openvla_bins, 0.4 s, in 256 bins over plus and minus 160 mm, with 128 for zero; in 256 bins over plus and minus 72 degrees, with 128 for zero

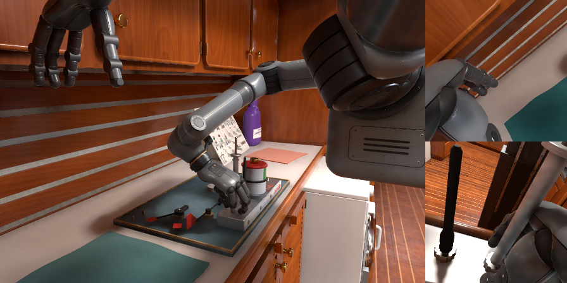R 59 170 812, 23 89 40, 78 8 -62, 33, tips 15 22 123, 26 72 125, 6 71 125, -13 40 63. L -182 -92 437, 0 98 20, 87 10 -49, 96, tips 17 13 122, 29 -106 123, 6 -107 125, -18 -107 121. Base. Camera 390, -1 -98 -20

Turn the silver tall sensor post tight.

129 129 128 128 129 128 79 128 128 128 128 127 129 128 128 128 128 128 129 128 128 128 128 128 128 255 128 128 128 128 128 128 128 128 128 128 128 128 128 128 128
